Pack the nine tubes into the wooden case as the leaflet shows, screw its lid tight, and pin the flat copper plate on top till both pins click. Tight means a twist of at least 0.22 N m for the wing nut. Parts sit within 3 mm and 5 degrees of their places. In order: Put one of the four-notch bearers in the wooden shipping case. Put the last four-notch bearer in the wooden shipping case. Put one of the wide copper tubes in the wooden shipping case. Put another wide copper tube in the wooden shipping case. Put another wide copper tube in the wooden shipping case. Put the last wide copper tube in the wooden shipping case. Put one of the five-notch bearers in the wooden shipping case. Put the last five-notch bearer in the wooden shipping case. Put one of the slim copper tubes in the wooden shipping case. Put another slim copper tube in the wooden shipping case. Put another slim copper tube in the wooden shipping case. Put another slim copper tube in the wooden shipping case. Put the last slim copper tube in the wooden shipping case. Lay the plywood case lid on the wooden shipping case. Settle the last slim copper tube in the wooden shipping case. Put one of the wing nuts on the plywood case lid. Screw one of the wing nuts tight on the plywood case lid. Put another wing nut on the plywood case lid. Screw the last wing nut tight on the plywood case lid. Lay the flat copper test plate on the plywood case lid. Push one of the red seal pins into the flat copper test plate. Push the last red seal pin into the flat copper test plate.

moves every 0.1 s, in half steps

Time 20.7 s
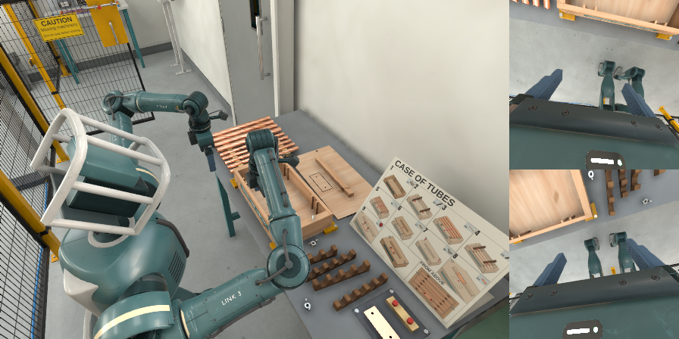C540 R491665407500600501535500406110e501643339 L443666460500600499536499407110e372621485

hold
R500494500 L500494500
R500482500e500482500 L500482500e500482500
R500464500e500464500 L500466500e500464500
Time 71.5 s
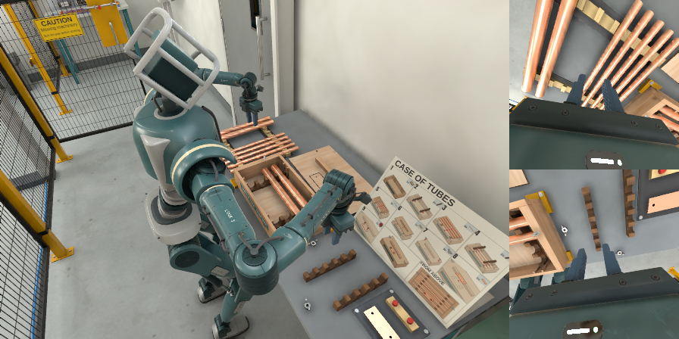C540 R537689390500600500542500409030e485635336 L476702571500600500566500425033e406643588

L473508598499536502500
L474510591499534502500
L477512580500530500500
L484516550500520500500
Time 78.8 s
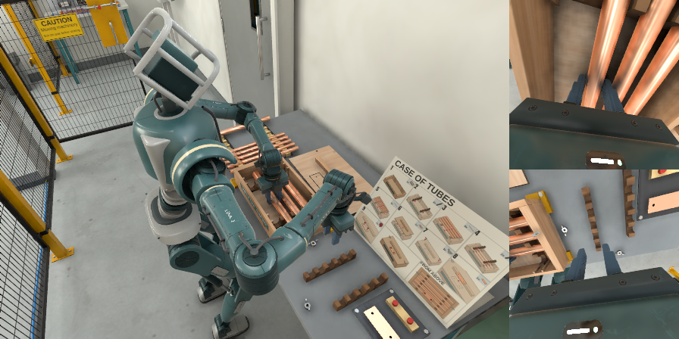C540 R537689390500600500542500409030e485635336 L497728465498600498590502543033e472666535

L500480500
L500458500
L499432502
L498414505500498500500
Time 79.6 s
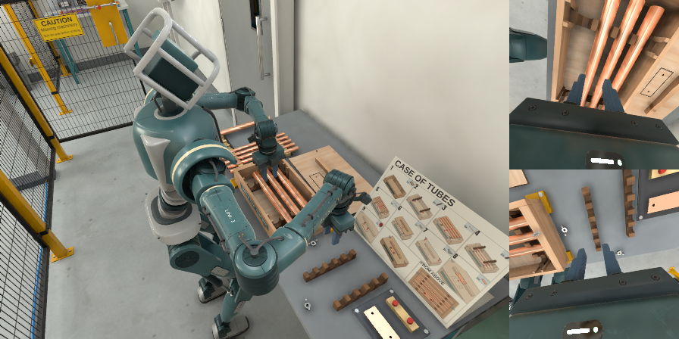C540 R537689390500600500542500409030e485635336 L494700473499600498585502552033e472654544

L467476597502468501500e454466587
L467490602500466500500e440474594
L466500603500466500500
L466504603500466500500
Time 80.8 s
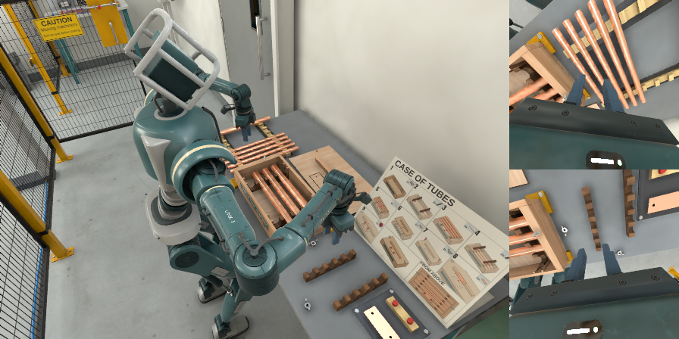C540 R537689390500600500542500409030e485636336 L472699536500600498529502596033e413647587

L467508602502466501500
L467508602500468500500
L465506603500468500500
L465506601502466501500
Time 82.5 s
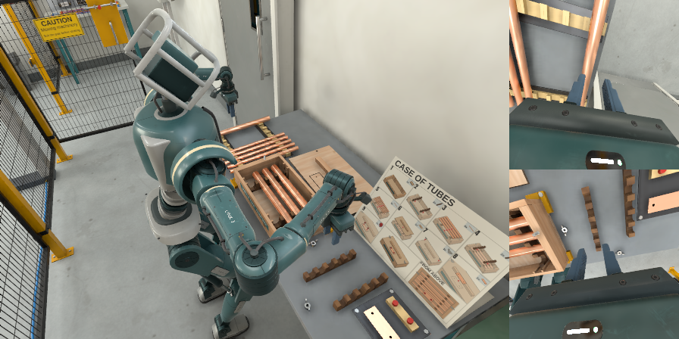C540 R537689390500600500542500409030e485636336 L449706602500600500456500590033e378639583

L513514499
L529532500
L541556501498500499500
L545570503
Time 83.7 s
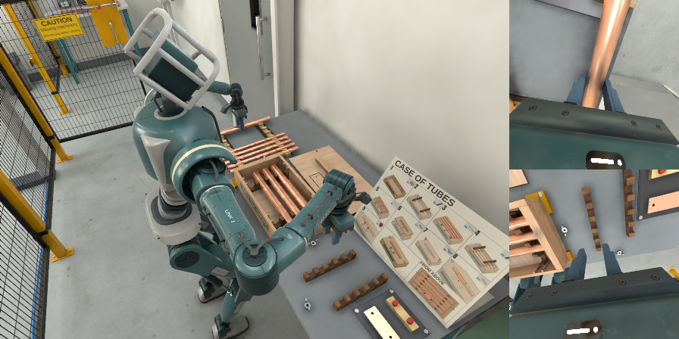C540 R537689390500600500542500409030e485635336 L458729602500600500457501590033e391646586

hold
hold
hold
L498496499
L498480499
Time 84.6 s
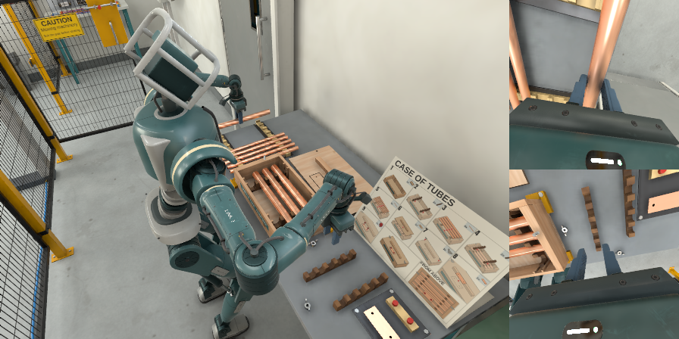C540 R537689390500600500542500409030e485635336 L458715600501600499459501591028e388642586

L512426429498522499500
L519448410498530499500
L522468398496534500500
L523484392496534500500
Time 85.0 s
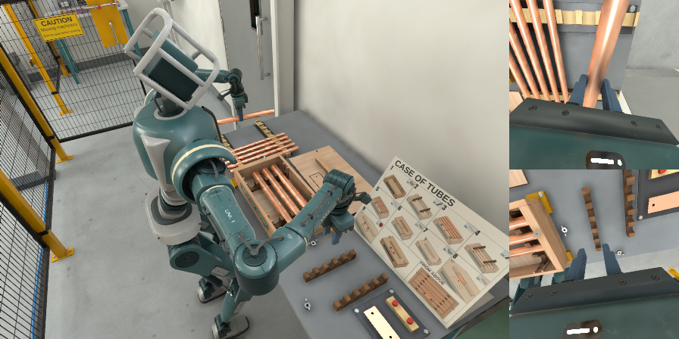C540 R537689390500600500542500409030e485635336 L462703581501600498479502598028e388641586

L524494390496534500500
L524498390496534498500
L524498390496536498500
L521498391496536500500e569512503
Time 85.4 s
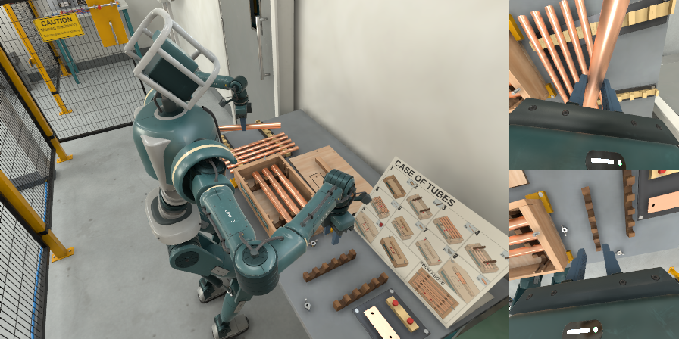C540 R537689390500600500542500409030e485635336 L468702557500600495505505600028e399645587

L521500391496534500500
L522498389496534500500
L521498391497534501500
L521498391497534501500
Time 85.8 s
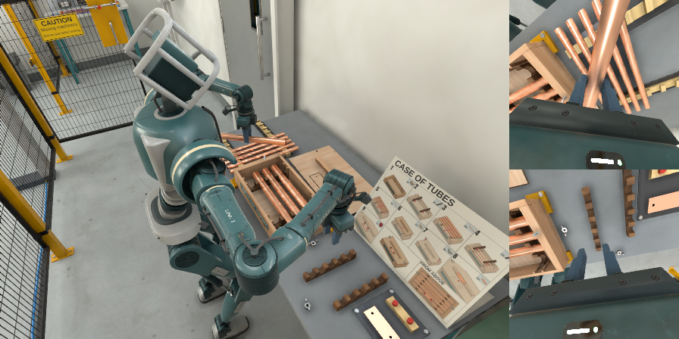C540 R537689390500600500542500409030e485635336 L472702536498600492527508596028e418649586

L521498391496534500500
L521498391497536503500
L521498391497534503500e606512449
L521500391497534501500
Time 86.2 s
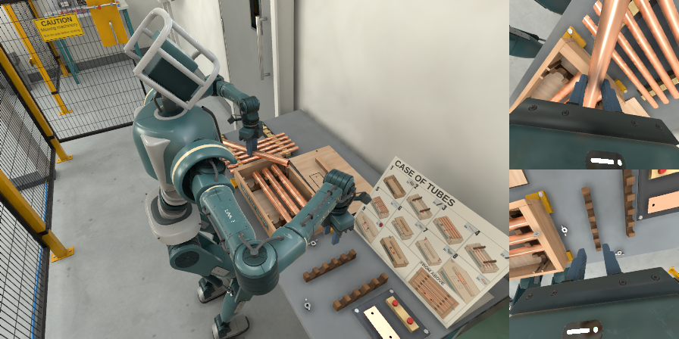C540 R537689390500600500542500409030e485635336 L478702509494599491554511583028e442653577

L519500390497534501500
L517498389497536503500
L519498390497536503500
L518500392497534501500
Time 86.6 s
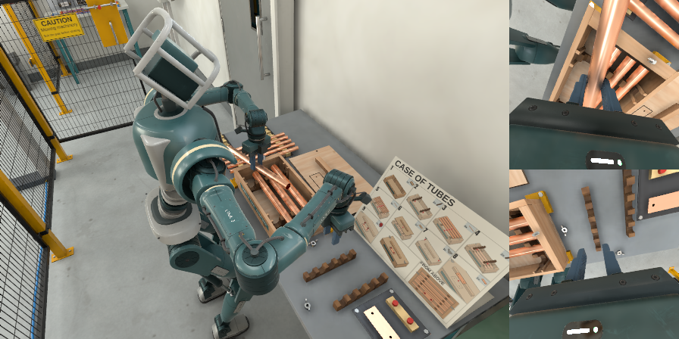C540 R537689390500600500542500409030e485635336 L482702485489599491574514566028e462655559

L518504392497534501500
L517512400497532503500
L515520413497528503500
L510526443497518501500
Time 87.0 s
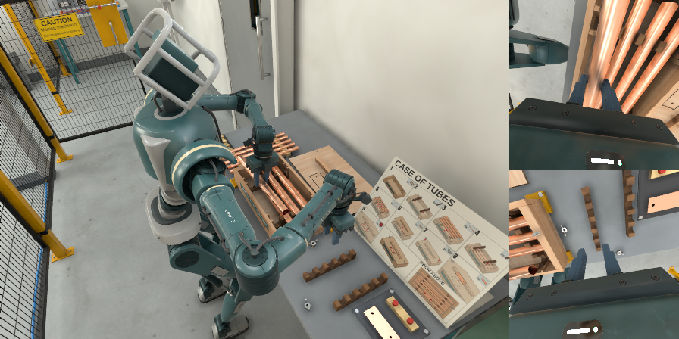C540 R537689390500600500542500409030e485635336 L486705464486599492587516546028e474657539

L506526472498508499500
L501518492
L501506498500500500500
hold
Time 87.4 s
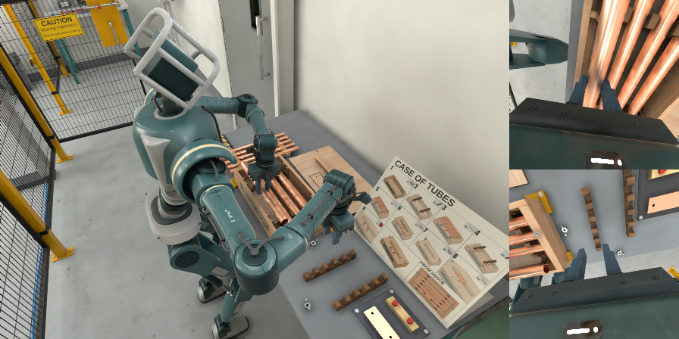C540 R537689390500600500542500409030e485635336 L487709460486599492589516543028e475658535

hold
hold
L501514498
L502532496
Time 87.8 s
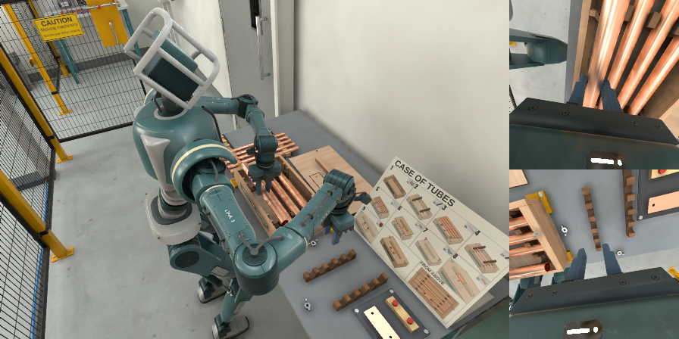C540 R537689390500600500542500409030e485635336 L487710460486599493589516543028e475659535

L500552496
L501562498
L500556500
L500542500
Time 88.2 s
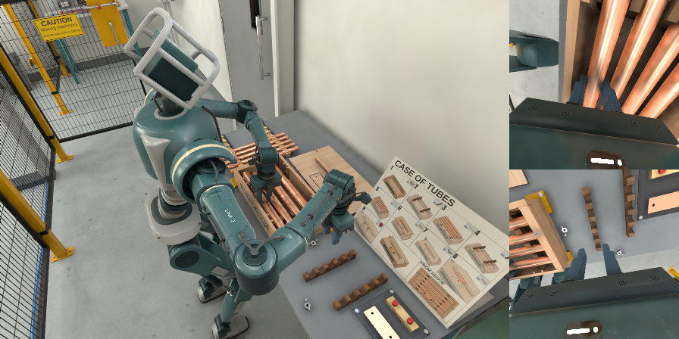C540 R537689390500600500542500409030e485635336 L487723459485599493589516543028e473664534

L500528500
L500520500500500500510
L500510500500500500505
R500504500500500500503 L500500500
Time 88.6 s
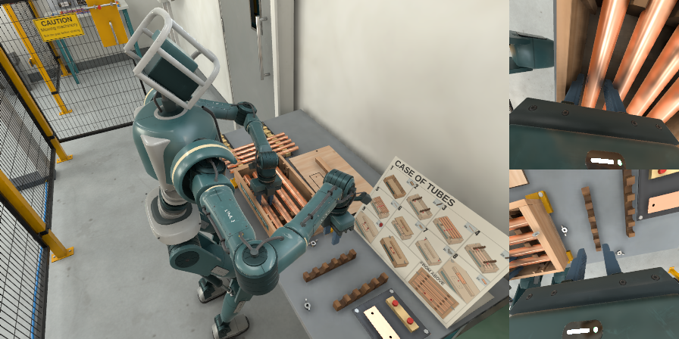C540 R537689390500600500542500409030e485635336 L487727459486599493589516543037e473666534

R504520502 L500478500
R507542503 L500456500
R511568505 L499428502
R512590508 L498410505
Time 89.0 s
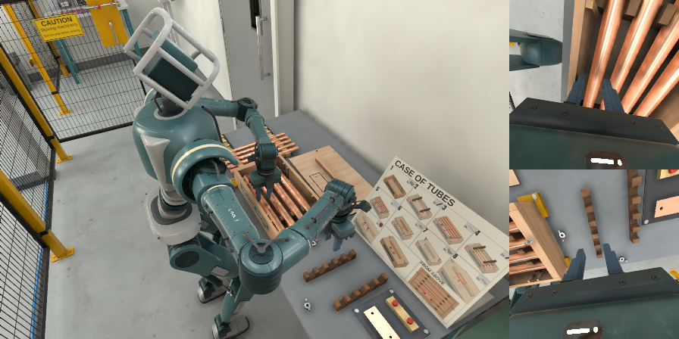C540 R539701391500600500542500409033e487636337 L487715459486599492589516543033e474662535

R514598508 L497404525502506501500
R513592506 L495414550503514499500
R509570504 L492440580502524496500
R503544503 L490466601502530496500
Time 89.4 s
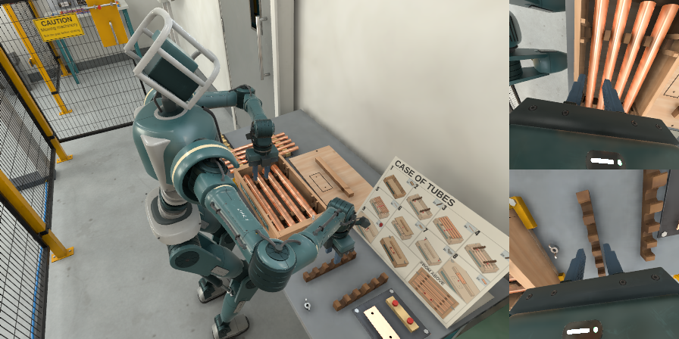C540 R541719392500600500542500409033e493640340 L485699472487599495594514531033e473652543

R502522501 L489482611503534499500
L491488612503534497500
R500500500 L491490612503534497500
L491490612502534496500
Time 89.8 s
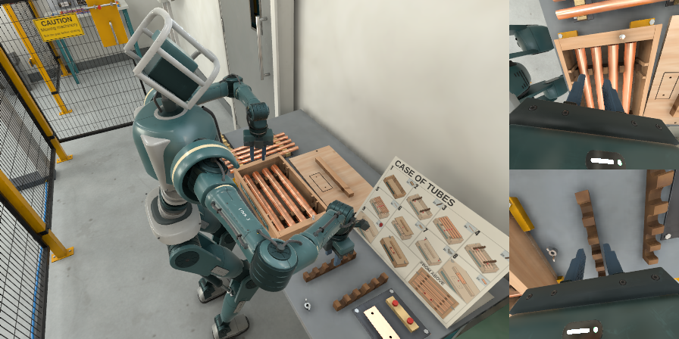C540 R541720392500600500542500409033e493641340 L483696497490599499599510506033e461648563

L491490612502534496500
L489490611502532496500
L489490611501534498500
L489490611501534498500
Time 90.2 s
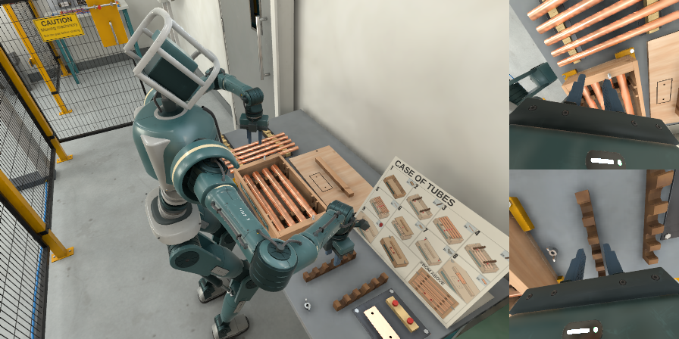C540 R541720392500600500542500409033e493641340 L480694521493600500598507481033e442645578

L490490610501534498500
L492488610499534497500
L492490610499534497500
L491490608499534497500
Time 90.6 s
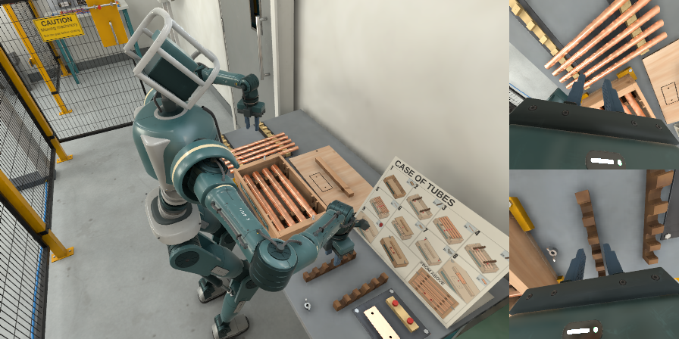C540 R541720392500600500542500409033e493641340 L478692542497600500592503460033e421643586

L490490601499532497500
L490492590499528497500
L493494569501522498500
L496496547500514500500
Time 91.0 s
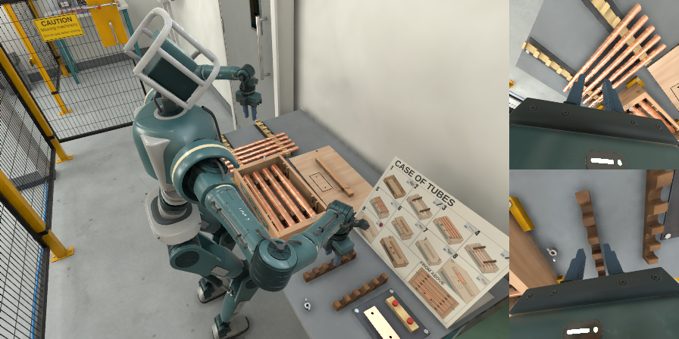C540 R541720392500600500542500409033e493641340 L476690563500600500581500441033e407641588

L499498522500506500500
hold
hold
hold
hold
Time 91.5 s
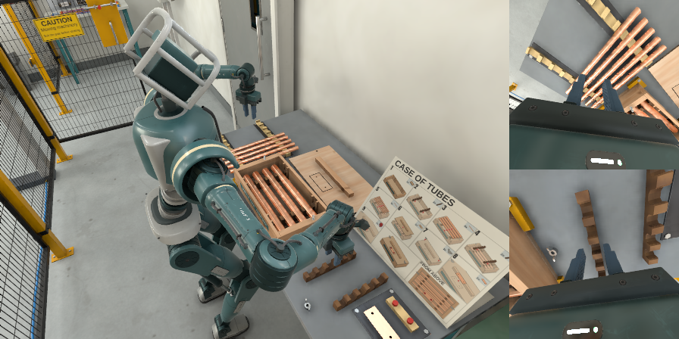C540 R541720392500600500542500409033e493641340 L476690564500600500580500440033e406641588

R492514494
R483528490500502500500
R475536487
R473538488
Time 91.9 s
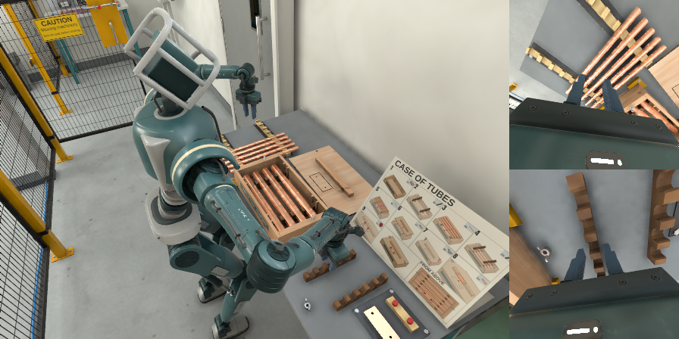C540 R538725390500600500541500409033e492641339 L476690564500600500580500440033e406641588

R484532493
R493524497
R498512499
hold
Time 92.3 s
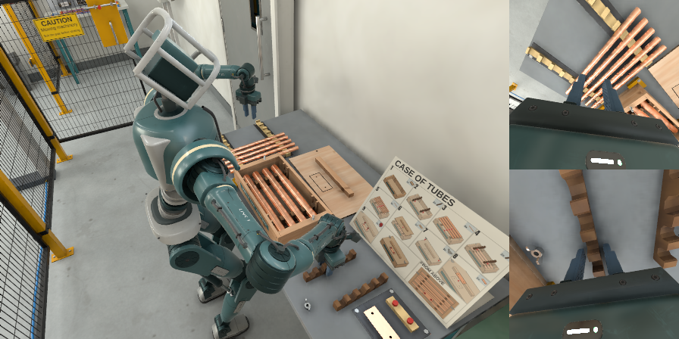C540 R536731389500600500541500409033e492641339 L476690564500600500580500440033e406641588

hold
R500500500500500500476
hold
hold
hold
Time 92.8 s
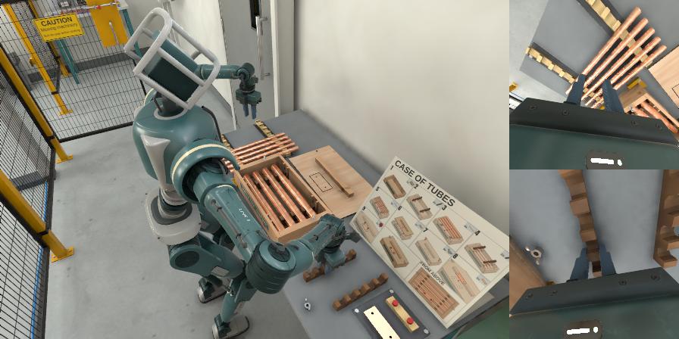C540 R536731389500600500541500409020e492641339 L476690564500600500580500440033e406641588

hold
hold
R502480501
R502456501
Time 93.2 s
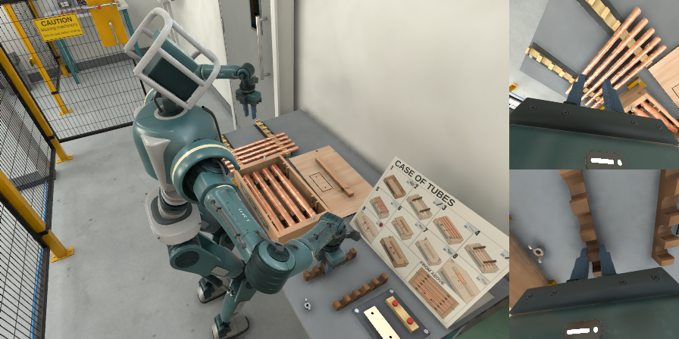C540 R536728389500600500541500409019e491641339 L476690564500600500580500440033e406641588

R498430505
R493412516
R482408534
R474416552
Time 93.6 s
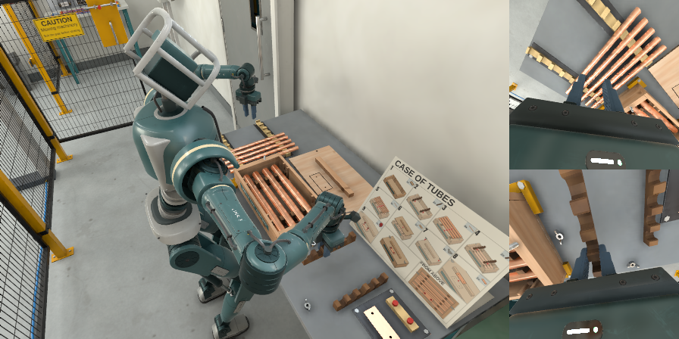C540 R533709394500600500541500409019e488637337 L476690564500600500580500440033e406641588

R465436572
R459460587
R453482593
R452494597
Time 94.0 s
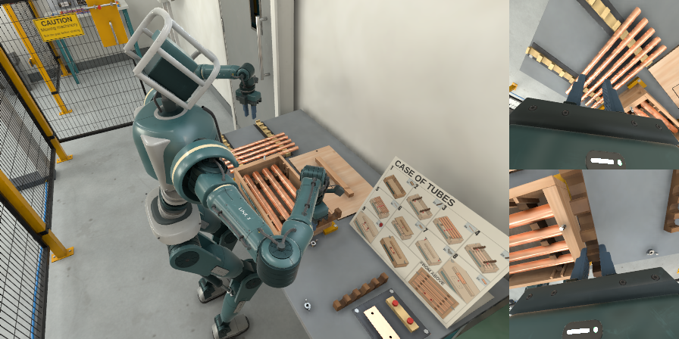C540 R524702413500600499541499409019e496641342 L476690564500600500580500440033e406641588

R451502599e572530559
R452508597e572530568
R454508591503500499500e565530574
R457510581
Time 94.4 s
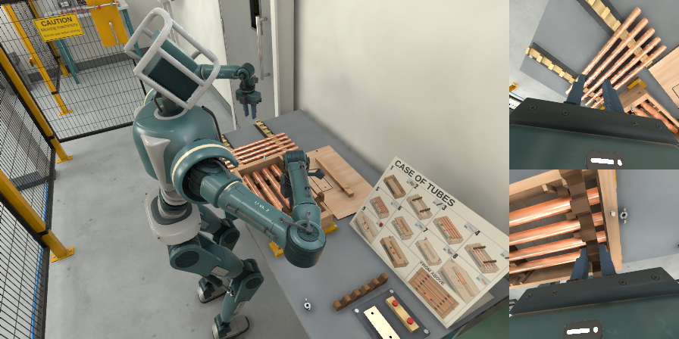C540 R514703434501600500541500409019e511648357 L476690564500600500580500440033e406641588

R470514557
R484520530
R495514511500500500500
hold
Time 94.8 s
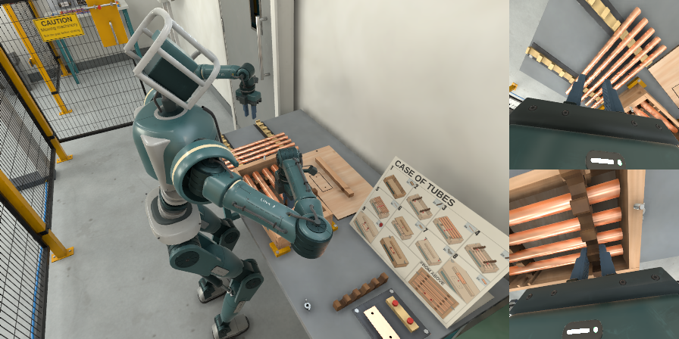C540 R511706440501600500541500409019e517652365 L476690564500600500580500440033e406641588

hold
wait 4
R496508498498500504500
R493516497499500508500
R495518498
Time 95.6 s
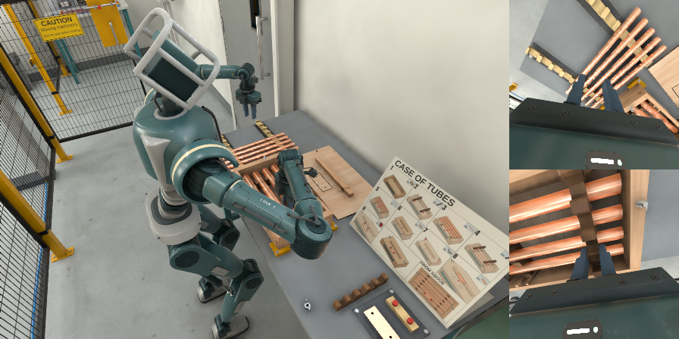C540 R510708439498600499541500409019e516653365 L476690564500600500580500440033e406641588

R500514500499500502500
R504510502
R505508502
R504510502502500496500
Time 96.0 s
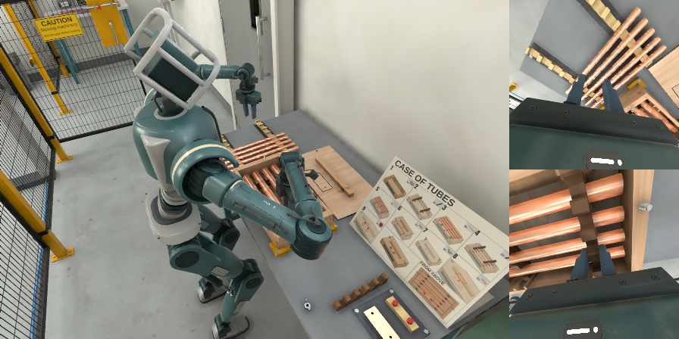C540 R511711440497600499541500409019e516654365 L476690564500600500580500440033e406641588

R502512501503500493500
R500514500503500493500
R498514499
hold
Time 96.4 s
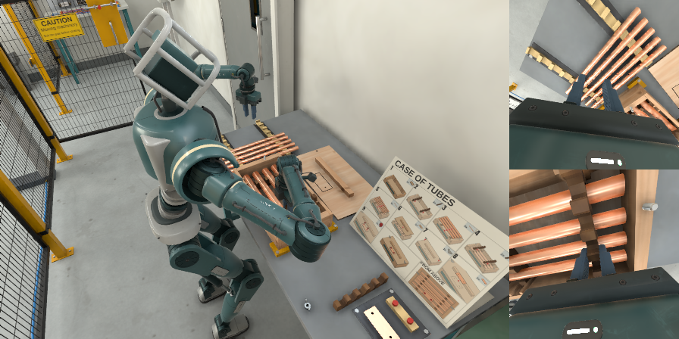C540 R510714440501600501541500409019e516655364 L476690564500600500580500440033e406641588

R500502500
R500500500
hold
R500502500
R500510500
R498520499
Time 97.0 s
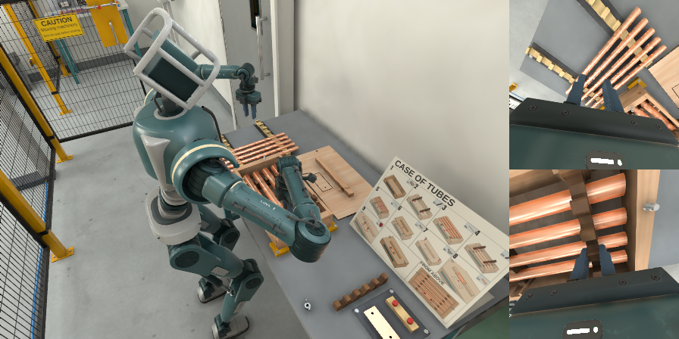C540 R510715440501600501541500409019e515655364 L476690564500600500580500440033e406641588

R498522499
R500518500500500500511
hold
hold
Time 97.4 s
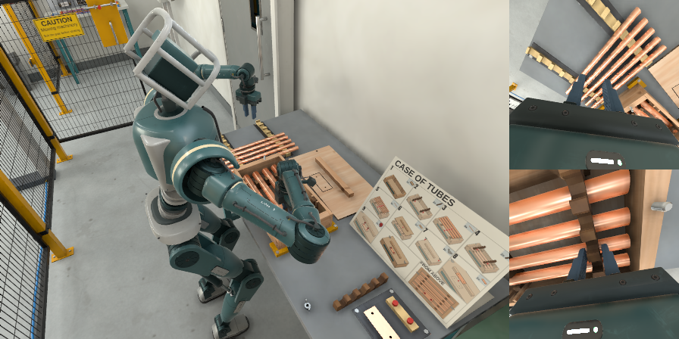C540 R510719439501600501541500409030e515657365 L476690564500600500580500440033e406641588

R500500500
R500496500
R500480500
R503456499
